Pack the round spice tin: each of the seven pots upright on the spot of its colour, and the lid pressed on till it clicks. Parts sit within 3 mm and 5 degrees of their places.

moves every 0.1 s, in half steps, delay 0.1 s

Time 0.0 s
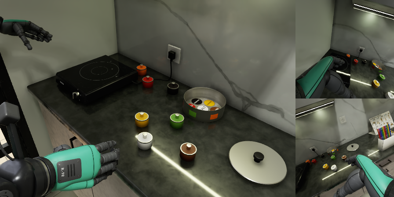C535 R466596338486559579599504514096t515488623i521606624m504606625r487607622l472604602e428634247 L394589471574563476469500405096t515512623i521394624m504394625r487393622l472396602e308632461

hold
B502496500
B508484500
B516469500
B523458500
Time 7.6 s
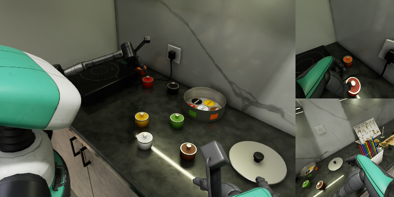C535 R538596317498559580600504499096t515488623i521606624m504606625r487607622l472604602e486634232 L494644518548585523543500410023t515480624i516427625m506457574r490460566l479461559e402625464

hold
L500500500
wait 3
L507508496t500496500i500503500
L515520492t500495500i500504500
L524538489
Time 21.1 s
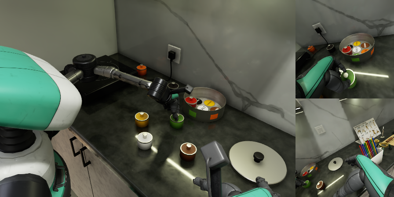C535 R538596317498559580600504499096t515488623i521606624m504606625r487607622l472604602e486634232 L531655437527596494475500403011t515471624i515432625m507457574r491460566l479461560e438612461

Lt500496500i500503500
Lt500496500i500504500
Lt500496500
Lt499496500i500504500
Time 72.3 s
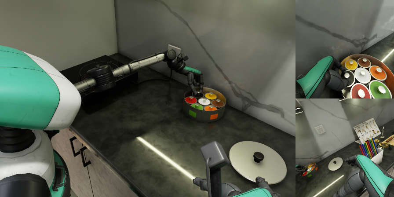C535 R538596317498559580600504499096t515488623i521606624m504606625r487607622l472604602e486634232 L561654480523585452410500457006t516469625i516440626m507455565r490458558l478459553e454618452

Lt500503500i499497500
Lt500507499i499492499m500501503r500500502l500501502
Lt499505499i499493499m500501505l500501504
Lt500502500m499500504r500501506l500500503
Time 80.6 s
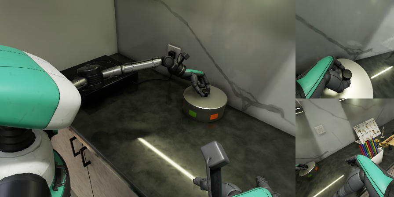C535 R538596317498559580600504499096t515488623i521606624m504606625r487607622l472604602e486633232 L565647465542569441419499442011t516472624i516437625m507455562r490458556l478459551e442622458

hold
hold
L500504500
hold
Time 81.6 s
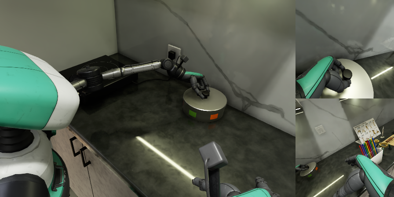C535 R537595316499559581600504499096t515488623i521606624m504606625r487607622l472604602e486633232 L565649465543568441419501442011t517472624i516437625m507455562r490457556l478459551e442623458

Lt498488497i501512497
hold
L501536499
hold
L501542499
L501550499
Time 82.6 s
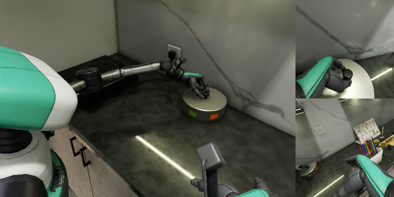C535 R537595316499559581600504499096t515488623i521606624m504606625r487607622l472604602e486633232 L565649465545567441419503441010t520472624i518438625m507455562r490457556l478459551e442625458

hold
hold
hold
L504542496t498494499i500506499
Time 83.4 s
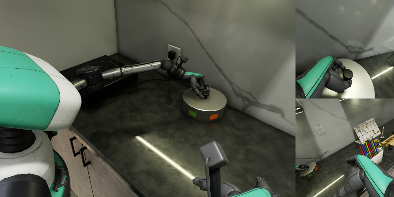C535 R538596317498559580600504499096t515488623i521606624m504606625r487607622l472604602e486634232 L565649466542569441419500441013t520474624i519438625m507455562r490457556l478459551e442623459

Lt501502500i500496501
Lt499508500i499489500m500501504r500502503l500500502
L500498500t497512500i498485500m500502507r500501503l500501503
Lt496507500i497489500m500502507r500502507l501502506
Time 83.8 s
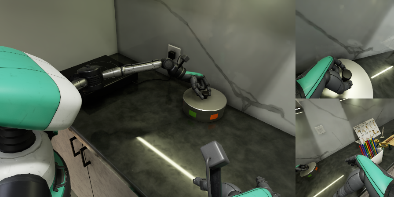C535 R538595316499559580600504499096t515488623i521606624m504606625r487607622l472604602e486633232 L565648465542569441419499442026t518482625i517426626m507456566r490458558l478459553e442622458

Lt497501500i498497500m500500506r500501505
Lm500500505r500500504l500500503
Lr500500502l500500502
Lr500500502l500500502
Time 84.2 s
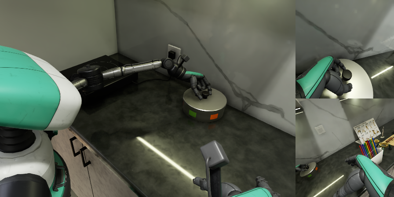C535 R538595317499559580600504499096t515488623i521606624m504606625r487607622l472604602e486633232 L565649465542569441419499442028t516483625i515422626m507457574r490459565l478461559e442622458

hold
Lr500501501
L500502500r500501501
hold
Li499501500
Lt499500500
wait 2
L500482500i500501499
L499458499500498500500
L499426499500488500500
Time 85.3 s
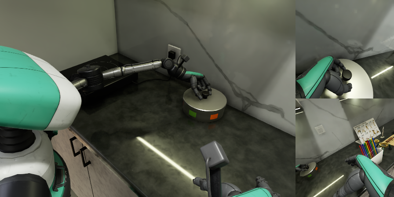C535 R538596317498559580600504499096t515488623i521606624m504606625r487607622l472604602e486634232 L565647465542569441419499442028t515483625i515424625m507457574r490460566l478461559e442621459

L497408497500478500500
L496394496500470500500e486448512
L496392496500466500500
L497390497500466500500
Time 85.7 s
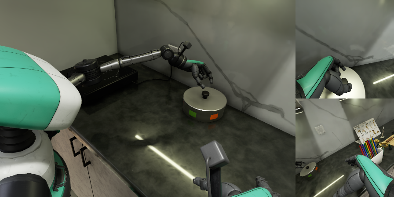C535 R538596317498559580600504499096t515488623i521606624m504606625r487607622l472604602e486633232 L565631465549569447427499431028t515483625i515424625m507457574r490460566l478461559e440615460

L498398496499468499500
L498416496497474500500
L498440496499480501500
L500468500500488500500
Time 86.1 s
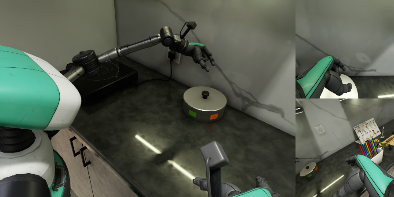C535 R538596317498559580600504499096t515488623i521606624m504606625r487607622l472604602e486633232 L565609465560569460445499416028t515483625i515424625m507457574r490460566l478461559e441606460

hold
L500500500500500500500
hold
L500500500
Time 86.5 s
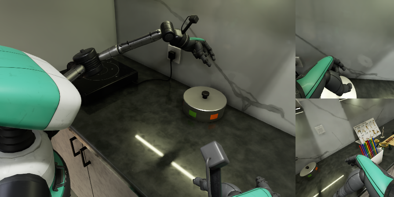C535 R538596317498559580600504499096t515488623i521606624m504606625r487607622l472604602e486633232 L565606465562569462448499414028t515483625i515424625m507457574r490460566l478461559e442605459

hold
hold
hold
hold
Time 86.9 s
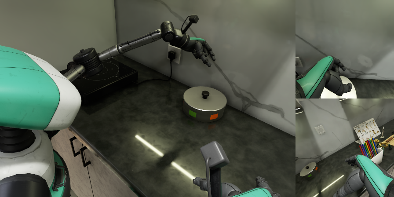C535 R538596317499559580600504499096t515488623i521606624m504606625r487607622l472604602e486633232 L565606465562569462448499414028t515483625i515424625m507457574r490460566l478461559e442605459

hold
hold
hold
hold
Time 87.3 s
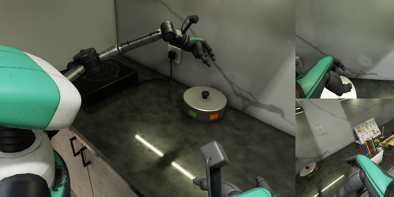C535 R538596317499559580600504499096t515488623i521606624m504606625r487607622l472604602e486633232 L565606465562569462448499414028t515483625i515424625m507457574r490460566l478461559e442605459

done
